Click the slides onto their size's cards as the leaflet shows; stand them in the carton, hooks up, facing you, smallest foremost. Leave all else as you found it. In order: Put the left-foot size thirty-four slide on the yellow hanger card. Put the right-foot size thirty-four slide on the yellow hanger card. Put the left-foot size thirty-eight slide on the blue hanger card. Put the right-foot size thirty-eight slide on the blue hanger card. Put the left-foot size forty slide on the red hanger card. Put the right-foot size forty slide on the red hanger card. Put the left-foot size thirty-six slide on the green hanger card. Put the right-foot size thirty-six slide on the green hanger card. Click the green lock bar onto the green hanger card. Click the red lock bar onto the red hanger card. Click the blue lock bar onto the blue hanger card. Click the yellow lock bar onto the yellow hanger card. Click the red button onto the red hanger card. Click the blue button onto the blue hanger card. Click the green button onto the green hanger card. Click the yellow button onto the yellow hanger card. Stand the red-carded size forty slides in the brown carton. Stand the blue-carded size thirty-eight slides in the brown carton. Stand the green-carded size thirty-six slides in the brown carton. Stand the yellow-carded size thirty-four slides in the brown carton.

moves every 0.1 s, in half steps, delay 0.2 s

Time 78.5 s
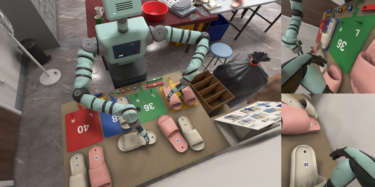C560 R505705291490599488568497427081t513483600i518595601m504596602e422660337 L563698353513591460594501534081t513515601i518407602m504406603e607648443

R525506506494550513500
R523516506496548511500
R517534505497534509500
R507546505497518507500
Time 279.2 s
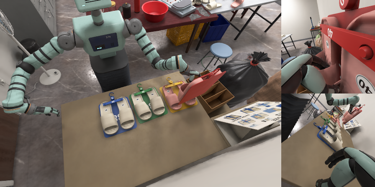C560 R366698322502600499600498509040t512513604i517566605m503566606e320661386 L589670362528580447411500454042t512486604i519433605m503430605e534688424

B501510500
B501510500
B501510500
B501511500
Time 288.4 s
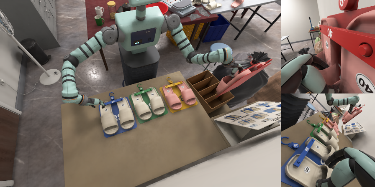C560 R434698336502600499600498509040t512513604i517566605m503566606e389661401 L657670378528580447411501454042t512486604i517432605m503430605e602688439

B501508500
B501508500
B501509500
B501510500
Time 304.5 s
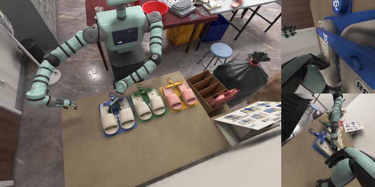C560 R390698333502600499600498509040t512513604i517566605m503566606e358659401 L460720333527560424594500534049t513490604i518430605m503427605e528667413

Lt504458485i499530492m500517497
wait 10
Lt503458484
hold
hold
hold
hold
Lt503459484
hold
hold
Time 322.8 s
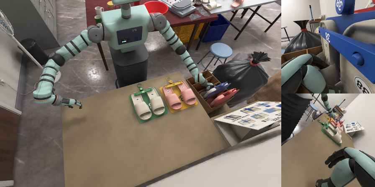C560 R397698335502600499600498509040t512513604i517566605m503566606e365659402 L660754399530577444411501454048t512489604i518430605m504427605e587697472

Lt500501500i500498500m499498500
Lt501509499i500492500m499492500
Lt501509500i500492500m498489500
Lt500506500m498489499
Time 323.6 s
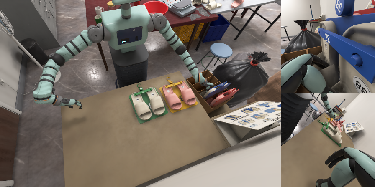C560 R397698335502600499600498509040t512513604i517566605m503566606e365659402 L660753400530577443412501453070t513499604i518420605m504414605e588698474

L478404547i500503500m499501500
L482398538m500505500e514486554
L485396531i500502500m501507500e515482540
L487394529m501507500e514482530
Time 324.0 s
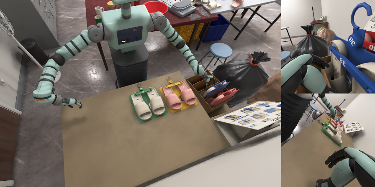C560 R397698336502600499600498509040t512513604i517566605m503566606e365659402 L655736410531576443412500453069t513499604i518421605m502413605e590698491

L485394529m501506500e512482524
L485394529e513482516
L474400523506508499500t500505500i500495500m500497500e512482512
L452416507513522494500t500511499i500492500m500491500e514480510
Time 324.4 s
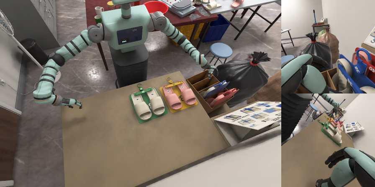C560 R397698335502600499600498509040t512513604i517566605m503566606e365659402 L652714416531576443412500453064t513499604i518423605m503420605e593694500

L435436491521534490500t500515497i500485497m500486499e516478507
L425462477526542487500e515478503
L419480470528546485500e516476499
L417486468528548485500e517476493
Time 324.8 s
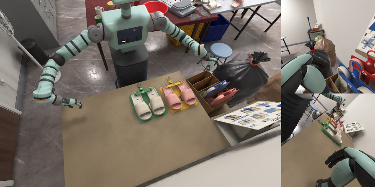C560 R397698335502600499600498509040t512513604i517566605m503566606e365659402 L642697417526580446406508467081t513508603i518415605m503414605e595690503

L417486466528548487500e518476485
L419486466528548487500e518474478
L417486466530550486500
L417486468530550486500
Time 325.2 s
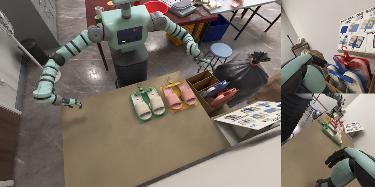C560 R397698335502600499600498509040t512513604i517566605m503566606e365659402 L624694410518588456403522503081t513514601i518408603m503408604e599685502

L417486468528548485500
L417488466528548485500
L415488467528550487500
L415486467528550487500
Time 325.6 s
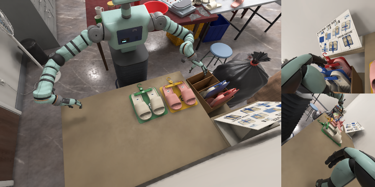C560 R397698335502600499600498509040t512513604i517566605m503566606e365659402 L606692403516594470414528542081t513514601i518407603m503408604e602681494

L413488467526550485500
L413492467524550486500
L410494465521550484500
L408498466517552483500
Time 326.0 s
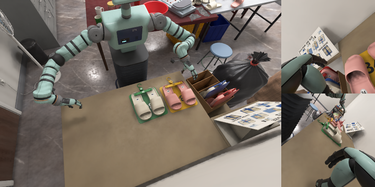C560 R397698335502600499600498509040t512513604i517566605m503566606e365659402 L587691395518597484439524575081t513514601i518407603m503408604e603679480

L406502466511554484500
L405506466507554482500
L405510468503556483500
L405514468499556484500
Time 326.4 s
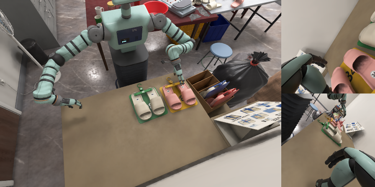C560 R397698335502600499600498509040t512513604i517566605m503566606e365659402 L568691387526596489474518595081t513514601i518407603m503408604e599679466

L405516468497556484500
L407516468497556484500
L407516468497556484500
L407516468495556485500
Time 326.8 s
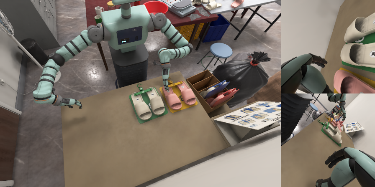C560 R397698335502600499600498509040t512513604i517566605m503566606e365659402 L547695379531592478517518597081t513514601i518407603m503407604e592682455

L407516468495556485500
L407516468495556485500
L409516470497556484500
L409516470497556484500
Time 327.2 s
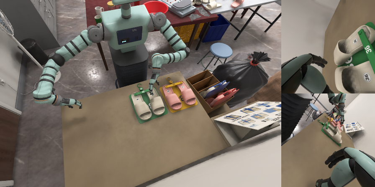C560 R397698335502600499600498509040t512513604i517566605m503566606e365659402 L526699370531588463557515581081t513514601i518407603m503407604e586682446

L413514469495552485500
L422512473496546487500
L444508482498536490500
L474500492
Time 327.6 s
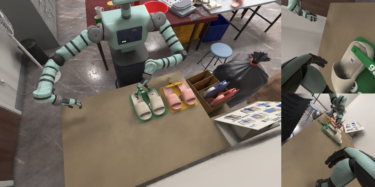C560 R397698335502600499600498509040t512513604i517566605m503566606e365659402 L506704362524583450585507552081t513514601i518407603m503407604e577679435

hold
hold
hold
L502524502498502500500
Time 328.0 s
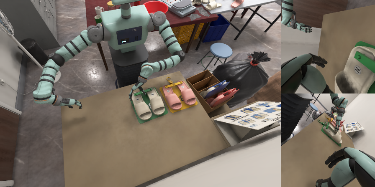C560 R397698335502600499600498509040t512513604i517566605m503566606e365659403 L498705359519582446592503538081t513514601i518407603m503407604e573676430

L502552502
L502566502
L502570502
L501558504
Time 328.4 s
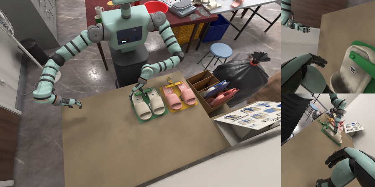C560 R397698335502600499600498509040t512513604i517566605m503566606e365659402 L499711359519582446593504537081t513514601i518407603m503407604e572679432

L501542504
L503520504
hold
hold
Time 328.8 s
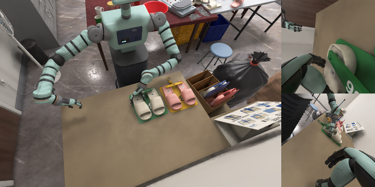C560 R397698335502600499600498509040t512513604i517566605m503566606e365659402 L499724359519582445593504537081t513514601i518407603m503407604e570686435

L500496502t500497502i500504502m500503502
Lt500492503i500509503m500508501
Lt500488503i500513502m500512501
Lt500491502i501500500m500512500
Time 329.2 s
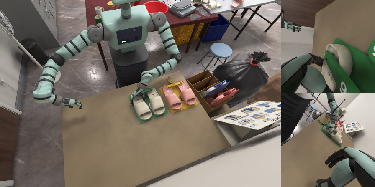C560 R397698335502600499600498509040t512513604i517566605m503566606e365659402 L499725359519582445593504537081t513513602i518409603m503409605e570687436

Lt500502499i500496499
Lt500492502i500508502m500503501
Lt500480503i499520503m500507501
Lt501468503i499525503m500509501
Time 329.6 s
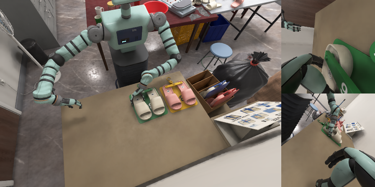C560 R397698335502600499600498509040t512513604i517566605m503566606e365659402 L499725359519582445593504537081t513510603i518410604m504417605e570687436

Lt501468503i500519502m500510500
Lt501464503i500522500m500515499
Lt501465503
hold
hold
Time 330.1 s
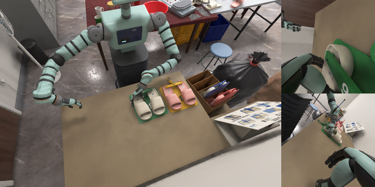C560 R397698335502600499600498509040t512513604i517566605m503566606e365659402 L499725360519582446593503537079t512509604i518418605m504417605e570686436

L500496502
L500490500
L500478500
L501468504
L501464504
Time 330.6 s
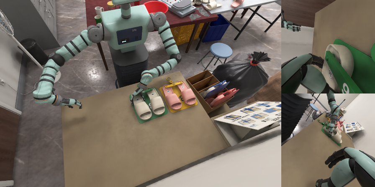C560 R397698335502600499600498509040t512513604i517566605m503566606e365659402 L499724359519582446593503537078t513508604i518418605m504417605e570686435

L503464504
L501476504
hold
L500496502t497466502
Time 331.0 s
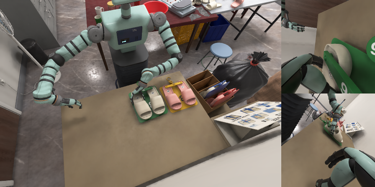C560 R397698335502600499600498509040t512513604i517566605m503566606e365659402 L499718359519582445593504537078t515508604i518417605m504417605e572683434

hold
hold
hold
hold
L501462504
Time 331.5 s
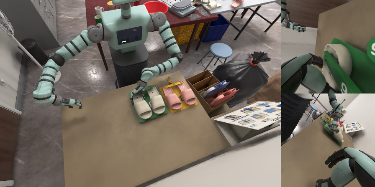C560 R397698335502600499600498509040t512513604i517566605m503566606e365659403 L499717359518582445593504537078t514508604i518417605m504417605e572683434

L500428502
L502406502e513442473
L507396505500498500500t496466502i500523501
L520392509497494505500
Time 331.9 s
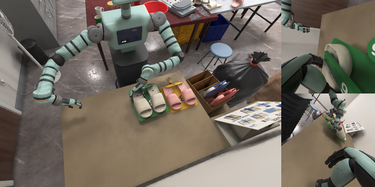C560 R397698335502600499600498509040t512513604i517566605m503566606e365659402 L499708359518582445593504537078t514508604i518417605m504417605e573679432

L535398514494488511500
L553416521493480518500
L566432527492474522500
L570444528490472522500
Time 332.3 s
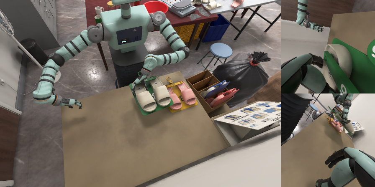C560 R397698335502600499600498509040t512513604i517566605m503566606e365659402 L504686361517581444590511543078t512508604i518417605m504416605e579668430

L570450526490472522500
L570454526490472522500
L571454524490472522500
L573454521490474522500
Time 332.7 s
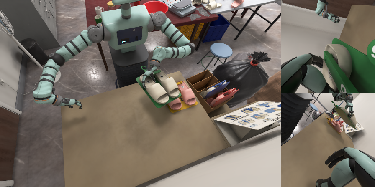C560 R397698335502600499600498509040t512513604i517566605m503566606e365659402 L519674367514580442575530559078t512508604i518417605m504416605e590667440

L575452521490474522500
L575452519488472523500
L574454517488472523500
L574454515490472524500
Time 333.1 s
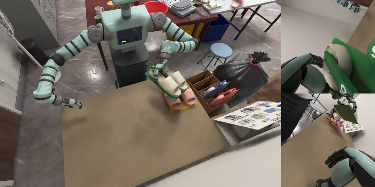C560 R397698335502600499600498509040t512513604i517566605m503566606e365659402 L534664371512578438556547569078t512508604i518417605m504416605e598667452

L574454515490472522500t499466502m500516499
L574456515490472522500
L572456517490472522500
L573458519488472523500
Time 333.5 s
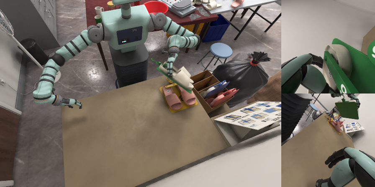C560 R397698335502600499600498509040t512513604i517566605m503566606e365659402 L550655374511575434531560574078t512508604i518417605m504416605e603667463

L573462521488472523500
L571464522490472522500e503510530
L571464522490472522500
L571466524490472522500
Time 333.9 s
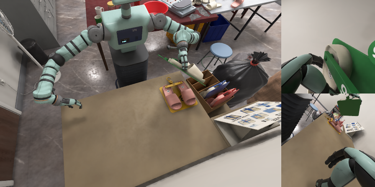C560 R397698335502600499600498509040t512513604i517566605m503566606e365659402 L566647378512571431504570572078t512508604i518417605m504417605e606667472

L570468526490472522500t500467502
L568470528490472522500
L567474531488472523500
L567478535488470523500
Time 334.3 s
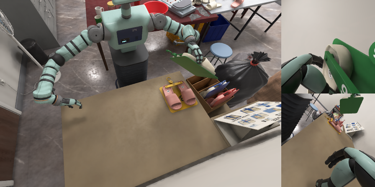C560 R397698335502600499600498509040t512513604i517566605m503566606e365659402 L581640383514568428477573564078t512508604i518418605m504417605e607668479

L566480539490470522500
L564484539490472522500
L562486542490472524500t501467502
L562488542490472524500
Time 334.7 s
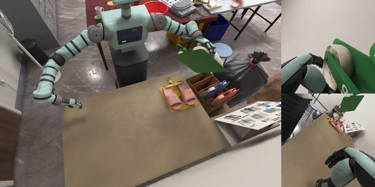C560 R397698335502600499600498509040t512513604i517566605m503566606e365659402 L596635390518564425452572550078t512508604i518418605m504417605e606671484

L564492539490472522500
L566496537490472522500
L565498535488472524500t502467502
L567502533488472524500
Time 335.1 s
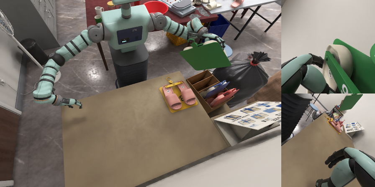C560 R397698335502600499600498509040t512513604i517566605m503566606e365659402 L610634398522561424431565533078t512508604i518418605m504417605e605674488

L567508531490472522500
L567510531490472522500
L567510531490470524500
L566514529488472524500e495510493
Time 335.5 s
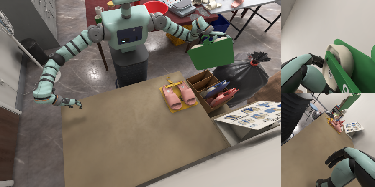C560 R397698335502600499600498509040t512513604i517566605m503566606e365659402 L624635405526559423416553512078t512508604i518418605m504417605e603678489

L568518528488472524500t503467502e495510493
L568520528490472524500e494510489
L568524526490472522500e494510487
L566530527488472523500e494512487
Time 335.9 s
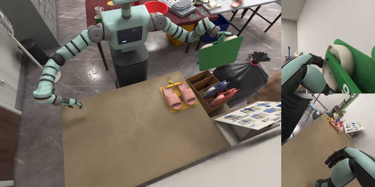C560 R397698335502600499600498509040t512513604i517566605m503566606e365659402 L640638411532557424408537489078t512508604i518418605m504417605e602681488

L566532527488472524500e493510485
L568534526488472524500e495506483
L566536527488472524500e497504482
L562534525490474522500e498500480
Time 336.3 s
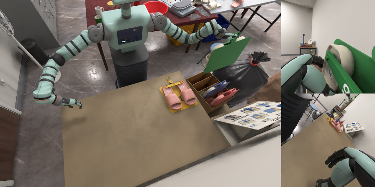C560 R397698335502600499600498509040t512513604i517566605m503566606e365659402 L654645417537557426407519468078t512508604i518418605m504417605e601683486

L553526521491478518500t504467503i499522501e501496482
L531516513494486511500e500496488
hold
hold
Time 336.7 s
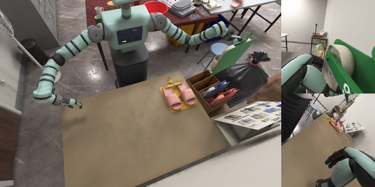C560 R398698335502600499600498509040t512513604i517566605m503566606e365659402 L667652421541557429412502452078t512508604i518418605m504417605e600684483

hold
L498496502
hold
L498496502498500502500
hold
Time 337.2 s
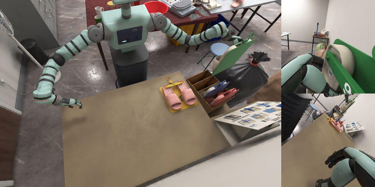C560 R397698335502600499600498509040t512513604i517566605m503566606e365659402 L668653421541557429413502451079t513509604i518418605m504417605e600684483

hold
L495528507
L494562511
L492584514498500502500e473546539
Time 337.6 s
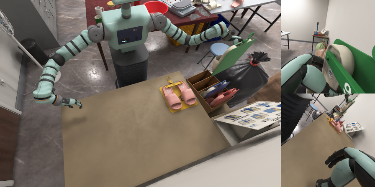C560 R397698335502600499600498509040t512513604i517566605m503566606e365659402 L667653421541557429413501451079t513509604i518418605m504417605e600684482

L492594514e468546546
L492598514e463544545
L492598512498500502500e463540541
L492598512496502503500e462536537
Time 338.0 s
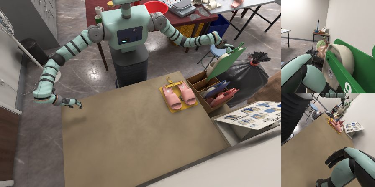C560 R397698335502600499600498509040t512513604i517566605m503566606e365659402 L666673424541557428413500451079t514509604i518418605m504417605e594693491

L492596512e463532533
L495592507e470526524
L498588502t501467503e474522513
L500582498e478518504
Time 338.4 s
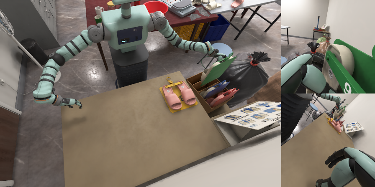C560 R397698335502600499600498509040t512513604i517566605m503566606e365659402 L665695426540556427413499451079t514509604i518418605m504417605e586701499

L502576498e482514499
L504570497e485512495
L501568494e488510490
L503568493e489510486
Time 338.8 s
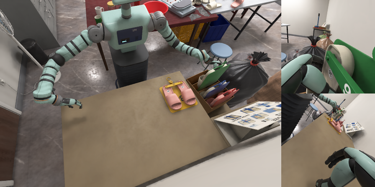C560 R397698335502600499600498509040t512513604i517566605m503566606e365659402 L665714425540556427413499451079t512509604i518418605m504417605e581705501

L503568495e489510484
L502568498e489510484
L500566500t504467503e491508481
L498562500e490508479
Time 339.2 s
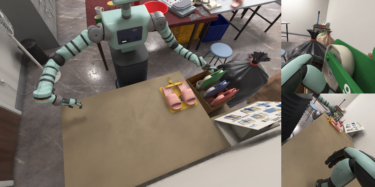C560 R397698335502600499600498509040t512513604i517566605m503566606e365659402 L666730423540556427413499451079t512509604i518418605m504417605e578708499

L498556500e492506479
L498544502e495504483
L500526502e498502486
L500510502e501500492
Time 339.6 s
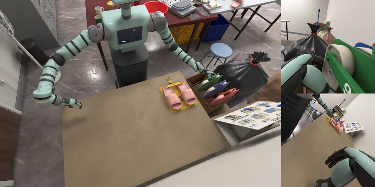C560 R397698335502600499600498509040t512513604i517566605m503566606e365659402 L666745423540556427413499452079t513509604i518418605m504417605e576709495

Le501500496
hold
hold
hold
